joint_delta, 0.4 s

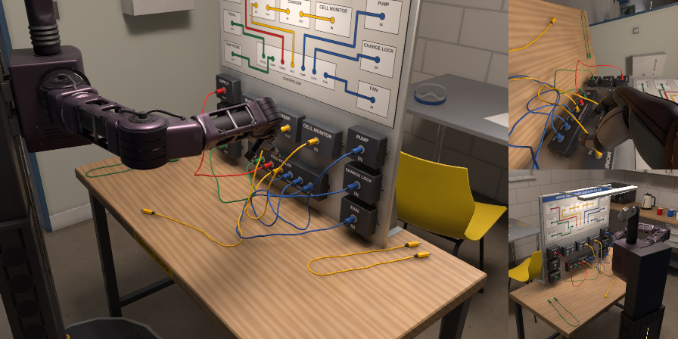R joints 92 73 -93 93 133 -55 -113, 518 -271 1069, 61 15 -78, -25 97 0, 15, tips 13 20 104, 13 59 105, 6 36 62, -8 34 55, -18 33 50. Torso joints 712. Base. Camera 66 -1259 1568, 34 83 -45, 93 -38 0

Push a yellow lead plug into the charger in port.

R502495499501496503507501t500500500i500500500m500500500r500500500l500500500 B458427500
